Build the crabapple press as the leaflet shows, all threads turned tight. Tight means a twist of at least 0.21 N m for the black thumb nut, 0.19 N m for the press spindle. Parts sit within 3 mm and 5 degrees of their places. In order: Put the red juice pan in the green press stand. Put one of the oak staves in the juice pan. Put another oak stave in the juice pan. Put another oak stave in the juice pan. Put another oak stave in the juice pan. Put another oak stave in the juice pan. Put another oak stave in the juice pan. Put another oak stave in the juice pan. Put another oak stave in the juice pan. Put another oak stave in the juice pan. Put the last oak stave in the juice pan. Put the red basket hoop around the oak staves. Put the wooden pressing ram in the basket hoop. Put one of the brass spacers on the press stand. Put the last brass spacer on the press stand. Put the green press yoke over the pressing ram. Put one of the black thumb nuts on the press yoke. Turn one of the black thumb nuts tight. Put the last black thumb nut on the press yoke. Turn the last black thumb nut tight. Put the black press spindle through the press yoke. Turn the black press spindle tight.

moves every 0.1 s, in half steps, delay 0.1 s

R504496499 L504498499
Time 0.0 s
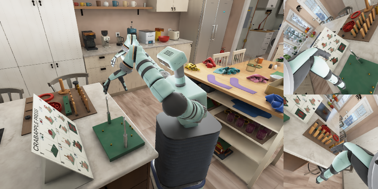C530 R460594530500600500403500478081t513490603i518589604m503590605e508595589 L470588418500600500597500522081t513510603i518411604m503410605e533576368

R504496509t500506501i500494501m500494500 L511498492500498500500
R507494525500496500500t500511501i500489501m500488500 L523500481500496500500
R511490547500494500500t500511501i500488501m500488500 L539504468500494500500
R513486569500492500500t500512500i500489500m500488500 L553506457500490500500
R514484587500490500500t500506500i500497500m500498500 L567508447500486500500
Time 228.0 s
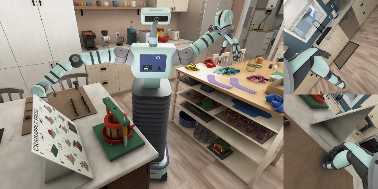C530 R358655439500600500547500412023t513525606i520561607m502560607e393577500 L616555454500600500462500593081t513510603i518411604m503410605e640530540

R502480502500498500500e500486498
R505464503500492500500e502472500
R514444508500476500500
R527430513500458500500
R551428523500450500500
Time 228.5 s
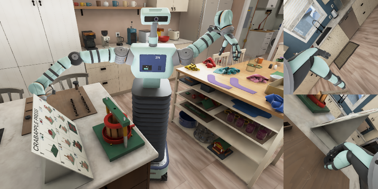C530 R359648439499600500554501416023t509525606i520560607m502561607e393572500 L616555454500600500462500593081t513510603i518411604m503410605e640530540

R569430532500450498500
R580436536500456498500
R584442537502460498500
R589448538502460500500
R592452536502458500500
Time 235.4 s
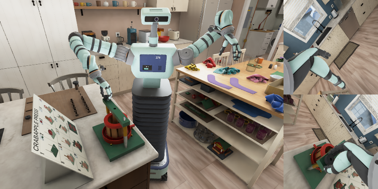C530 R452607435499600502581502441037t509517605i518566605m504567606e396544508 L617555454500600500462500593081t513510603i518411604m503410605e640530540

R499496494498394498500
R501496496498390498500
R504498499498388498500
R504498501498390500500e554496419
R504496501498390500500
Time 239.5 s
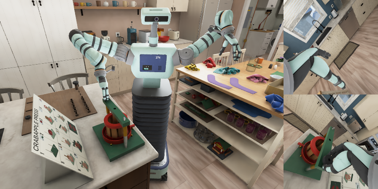C530 R452607433500600500528500404025t513520604i518558606m504556605e398540508 L617555454500600500462500593081t513510603i518411604m503410605e640530540

R501496504500532500500t504535484i499474489m501488495
R501496504500572500500t503529488i499478492m501490497
R500496502500596502500t503522492i501482494m501493498
R500496502500604502500t501516496i501487497m500495499e555462427
R502496502498604500500t502511497i498490497m500497499
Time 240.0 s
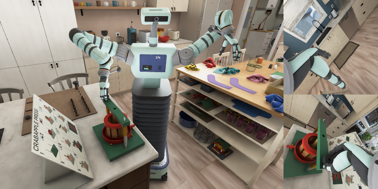C530 R452607434500600501483501401022t512522604i519557605m503554605e402537501 L617555454500600500462500593081t513510603i518411604m503410605e640530540

R500496502498604500500t502508498i498493498m500498499
R500496502500604502500t503506499i499494499m500499500
R500494502500604502500t503505499i500496499
R500494502500604502500
R500496502500606500500
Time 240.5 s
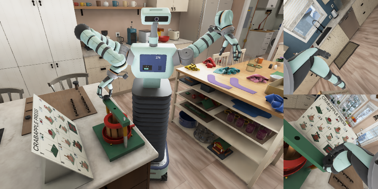C530 R453607434500600500409500459024t511519604i518557606m503555605e419530482 L617555454500600500462500593081t513510603i518411604m503410605e640530540

R500496502500604500500t504507499
R500496502500604500500t504510498i499493498m501497499
R500496500500604500500t504514497i499491498
R500496500500604500500m501496498
R500496500500604500500t504513497
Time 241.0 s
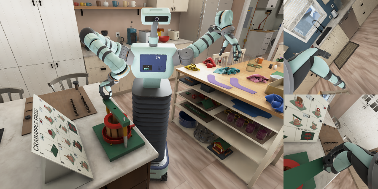C530 R453607434500600500415500553023t512520604i518557605m503555606e428535472 L617555454500600500462500593081t513510603i518411604m503410605e640530541

R498496500500604500500t503510498i499491498
R498496500500604500500t503508498i499492498m500497499
R498496500500604498500t503507498i499493498
R496496501500604498500t503506499
R496496501500604498500t502507499i500493498
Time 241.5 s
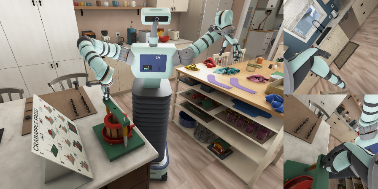C530 R453607434499600500496500600024t513521604i518558606m503556605e422545470 L617555454500600500462500593081t513510603i518411604m503410605e640530541

R498496500500604498500t502510498i500491498m500496499e444530537
R496496501500604498500t503514496i500489497m500495498
R496496501500606498500t503513497m500496499
R496496503500606498500t503511498i499491498
R496496503500604498500t502510498m500497499
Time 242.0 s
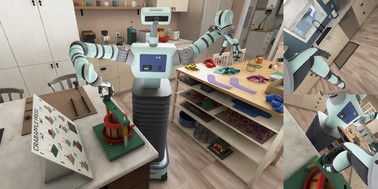C530 R453607433499600500580501559023t513521604i518558605m503555605e406553482 L617555454500600500462500593081t513510603i518411604m503410605e640530541

R496496503500604498500t502509498i499492498
R496496503500606500500t502507498i499494498m500498499
R498498502500606500500t502504499i500495499m501499499
R498498502498604498500
R498496502498602498500t502507499i500493499m501498500
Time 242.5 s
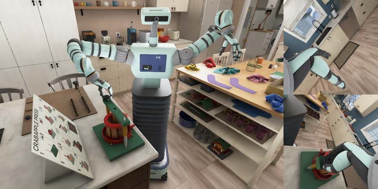C530 R453607433499600501594502466024t513520604i518558605m503555605e395552501 L617555454500600500462500593081t513510603i518411604m503410605e640530541

R498496502498574498500t503514497i499489497m500495499e496482531
R500496502498532498500t504521494i499484495m500493498
Rt503519495i499486496
Rt503515496i499489497m500496498
Rt503511497i499491498m500497499
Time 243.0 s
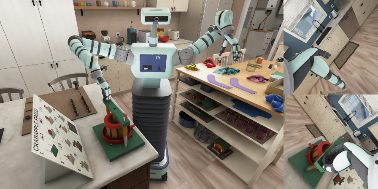C530 R453607433500600500564500423022t513521604i518557605m503555605e394549508 L617555454500600500462500593081t513510603i518411604m503410605e640530540

Rt501505499i500496499m500499500
Rt499500500i501500500m501500500
Rt500499500i500501500m500501500
Rt500499500i500502500m500502500
Rt500498500i500502500m500503500
Rt500497500i500504500m500504500
Rt500492500i500507500m500510500
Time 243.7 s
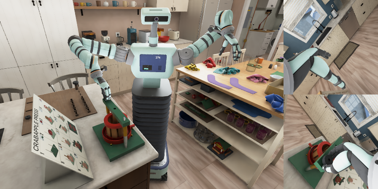C530 R453607433500600500564500424027t513518604i518560606m503557605e394549508 L617555454500600500462500593081t513510603i518411604m503410605e640530540

Rt500494500
Rt500496500
Rt500499500
hold
hold
R499498504500468500500
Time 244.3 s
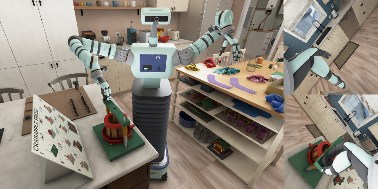C530 R453607433500600500565500424042t512512604i518566606m503567606e394549508 L617555454500600500462500593081t513510603i518411604m503410605e640530540

R498498502500426500500
R500496500500402500500
R502496500500392498500
R502496500500388498500
R502498502500390500500
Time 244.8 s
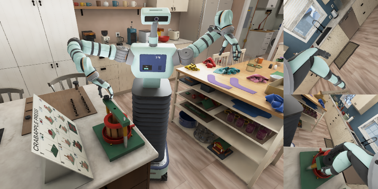C530 R452607433500600500598500480042t512512605i518566606m503567606e396552499 L616555454500600500462500593081t513510603i518411604m503410605e640530540

R502498502498390500500
R501496504498388500500e557492422
R501496504500390502500
R501496504498390502500
R500498502498388502500
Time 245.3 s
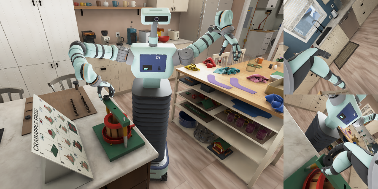C530 R453607433501600500567499574042t512512605i518566606m503567606e409552479 L617555454500600500462500593081t513510603i518411604m503410605e640530541

R500498502499390504500
R498498502499390504500
R496496503498390502500
R497496505498388502500
R497496505498388502500
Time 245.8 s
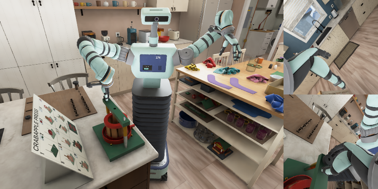C530 R453607433501600501480500598042t512512605i518566606m503567606e425543469 L617555454500600500462500593081t513510603i518411604m503410605e640530541

R496496503498390500500
R496498503500390500500
R496498503500390500500
R496498501500392500500
R496496501500392498500
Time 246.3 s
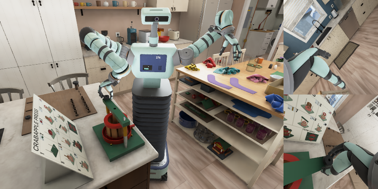C530 R453607434500600500402500521042t512512605i518566606m503567606e427532474 L617555454500600500462500593081t513510603i518411604m503410605e640530541

R496496503500392498500
R496498503498392498500
R498498502498392498500
R498498502500392500500
R498498500500392500500
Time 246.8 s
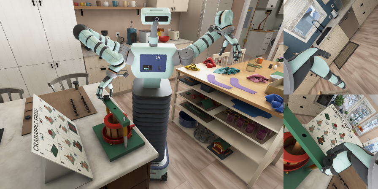C530 R453607434500600500433500426042t512512605i518566606m503567606e412531489 L617555454499600500462500593081t513510603i518411604m503410605e640530541

R496498501500392498500
R496498503502392498500e454532570
R498496500500420498500
R498496498499466496500
hold
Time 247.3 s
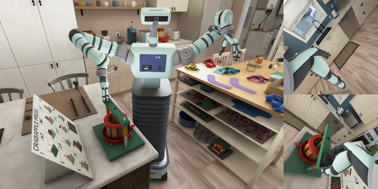C530 R453607434499600500522500402042t512512605i518566606m503567606e398539507 L616555454500600500462500593081t513510603i518411604m503410605e640530540

hold
Rt500501500i500499500m500499500
Rt500506500i500495500m500495500
hold
Ri500494500m500494500
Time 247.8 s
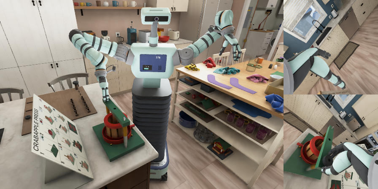C530 R453607433500600500524500403040t512513605i518565606m503566606e398540507 L617555454500600500462500593081t513510603i518411604m503410605e640530540

R500496502t500504500i500494500m500494500
Rt500504500m500495500
Rt500504500i500499500
Rt501508498i499493498m500497499
Rt502523493i499483495m500493497
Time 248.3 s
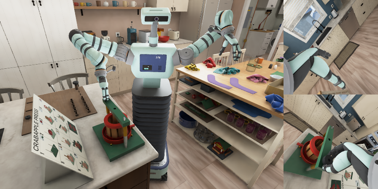C530 R453607434500600500524500403026t513519605i518559606m503557605e398540507 L617555454500600500462500593081t513510603i518411604m503410605e640530540

Rt504535485i499475490m500488495
Rt503533486i499477491m501489495
R498496502500528500500t503532487i498477491m501489496
R500496502500572502500t503529489i497480493m501490497
R500496502500598502500t502523493i498483495m500492498
R500496502498606500500t501518494i500486496m500494498e558460428
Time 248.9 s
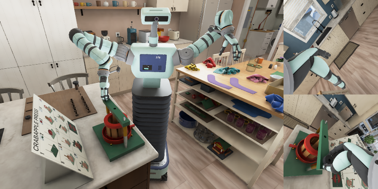C530 R453607434500600501499501400023t513521604i518557605m503556605e400538504 L617555454500600500462500593081t513510603i518411604m503410605e640530541

R498498502498608500500t501514496i500489497m500496498
R498498502500608502500t501510498i500492498m501497499
R500496502500608502500t501508499i499494499m501498500
R500496502500606502500t501506499i499495499m500499500
R500498502500606502500i499496499
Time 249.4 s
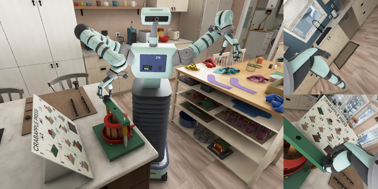C530 R453607433500600500410500456025t511519605i518557606m504557606e417530484 L617555454500600500462500593081t513510603i518411604m503410605e640530540

R500498502500606502500t502505499
R500496502500606500500t502507499
R500498502500606500500t503511498i499492498m501496498
R500498502500606500500t503516496i499488497m501493498
R502496502500606500500t503518495i499486496m501492497
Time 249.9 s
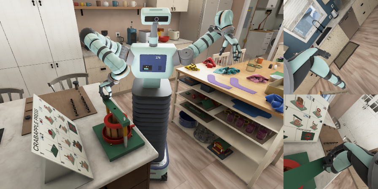C530 R453607433500600500415500553025t512520604i518558606m503558605e429534472 L617555454500600500462500593081t513510603i518411604m503410605e640530541

R502498502500604500500t502517495
R502498502500606498500t502515496i499487496
R500496500500606498500t501513497i499488497m500493498
R500496500500606500500
R502498500500606500500m500494498
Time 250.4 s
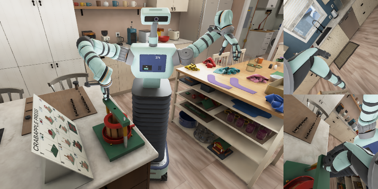C530 R453607434500600500499500600024t514521604i518558606m504557605e423544470 L616555454500600500462500593081t513510603i518411604m503410605e640530541

R502498500498606498500t500512497i499489497
R500498500498606498500t499510497i499490497m500495498
R500498500498608500500t498509498i499491498m500496499
R500498498500608500500t498508498
R500498498498606498500t499514496i499489497m500495498e449502573
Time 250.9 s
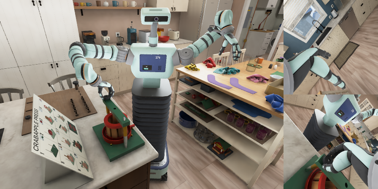C530 R453607434499600500578501562024t514520604i518558606m503557605e407554481 L616555454500600500462500593081t513510603i518411604m503410605e640530541

R500498498498606498500t499517495i499487496m500494498
R498498498498608500500
R498498498498608500500t500518495i499487496
R498498498498608500500t500519495i499486496m501493498
R498496498496578499500
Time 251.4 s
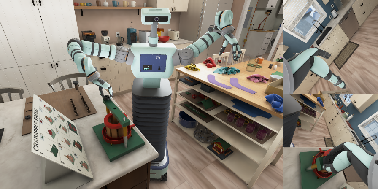C530 R453607434499600502590502457024t513520604i518557605m503556605e396553501 L617555454500600500462500593081t513510603i518411604m503410605e640530540

R498496498495534497500
Rt500517495i499488497m500494498
Rt500514496i499491497m500496498
Rt499510498i499493498m500497499
Rt500505499i500496499m500499499
Rt500501500i500499500m501500500
Rt500499500i500501500m500501500
Rt500499500i500502500m500502500
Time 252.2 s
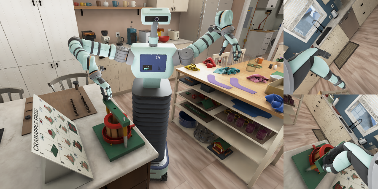C530 R453607433501600500577500436025t513519604i518557605m503557605e394551507 L617555454500600500462500593081t513510603i518411604m503410605e640530540

Rt499498500i500502500m500502500
Rt499497500i500503500m500503500
Rt499492500i499508500m500508500
Rt500494500i499507500
Rt500497500
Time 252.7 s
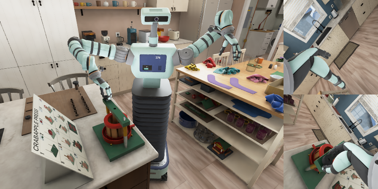C530 R453607433501600500577499436034t513515605i518562606m503561605e394551507 L616555454500600500462500593081t513510603i518411604m503410605e640530540

Ri500501500
Rm500501500
hold
R500498502500472502500
R500498502500428502500
R500498502500400500500e520510441
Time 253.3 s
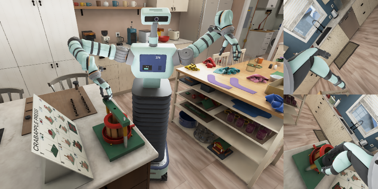C530 R453607433500600500582500443042t513512605i518567606m503567605e394552505 L617555454500600500462500593081t513510603i518411604m503410605e640530540

R502496500500390498500
R502496500500390500500
R502496502500390500500
R503496504500390500500
R501496504500392502500
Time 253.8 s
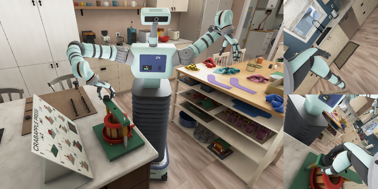C530 R453607433501600500593500538042t513512605i518567606m503567605e402554487 L616555454500600500462500593081t513510603i518411604m503410605e640531540

R501496504498392502500e564478437
R501498504498390502500
R500498502500390502500
R498498502500390502500
R498496502498390502500
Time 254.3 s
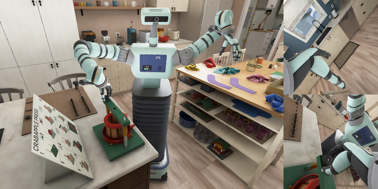C530 R453607433501600500526500597042t513512605i518567606m503567605e419549471 L617555454500600500462500593081t513510603i518411604m503410605e640530541

R496496503498390502500
R496496503498390502500
R497496505498390500500
R497498505498392500500
R496498503500392500500
